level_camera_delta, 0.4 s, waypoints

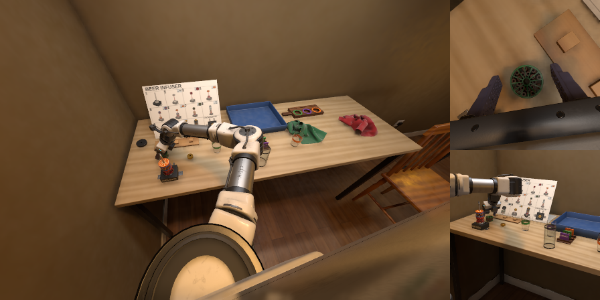R -346 621 530, -51 85 11, 22 0 98, 74. Camera 660, 0 75 66, 100 0 0

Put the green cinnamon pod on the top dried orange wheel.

R500519500500500500472
